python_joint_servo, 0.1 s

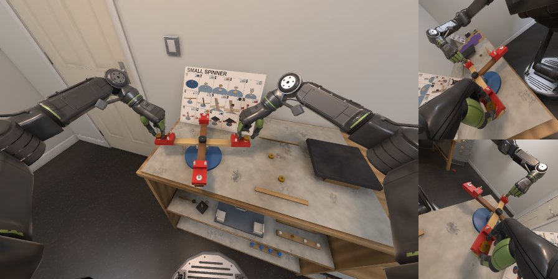R joints 88 36 -80 75 118 -79 -59, 524 -124 137, 0 0 -100, -12 99 0, 19, tips 15 23 124, 16 71 126, 6 44 74, -10 40 66, -21 39 59. L joints 92 46 -87 69 127 -87 -77, 517 234 138, -2 -2 -100, 19 98 -3, 8, tips 15 -32 124, 16 -65 126, 7 -45 62, -10 -43 55, -22 -42 51. Torso joints 379. Base. Head 3 44. Camera 106 5 512, 72 4 -69, 5 -100 0
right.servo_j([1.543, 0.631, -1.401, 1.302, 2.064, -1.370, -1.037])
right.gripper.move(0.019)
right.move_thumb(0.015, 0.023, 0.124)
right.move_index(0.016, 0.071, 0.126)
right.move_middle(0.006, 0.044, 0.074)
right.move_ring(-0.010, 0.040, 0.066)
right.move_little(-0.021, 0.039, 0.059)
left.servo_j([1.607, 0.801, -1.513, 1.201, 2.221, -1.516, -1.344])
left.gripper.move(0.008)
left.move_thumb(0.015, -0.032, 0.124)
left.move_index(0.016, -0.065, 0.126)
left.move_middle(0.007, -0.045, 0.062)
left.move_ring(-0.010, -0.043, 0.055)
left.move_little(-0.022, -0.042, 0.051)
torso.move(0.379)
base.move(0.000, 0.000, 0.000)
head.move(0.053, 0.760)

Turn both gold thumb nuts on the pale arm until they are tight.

right.servo_j([1.543, 0.633, -1.400, 1.305, 2.064, -1.370, -1.037])
right.gripper.move(0.018)
right.move_thumb(0.015, 0.024, 0.124)
right.move_index(0.015, 0.069, 0.126)
right.move_little(-0.021, 0.039, 0.058)
left.servo_j([1.609, 0.800, -1.516, 1.206, 2.214, -1.513, -1.339])
left.gripper.move(0.000)
left.move_thumb(0.015, -0.047, 0.120)
left.move_index(0.018, -0.047, 0.121)
left.move_middle(0.007, -0.045, 0.063)
left.move_little(-0.021, -0.041, 0.051)
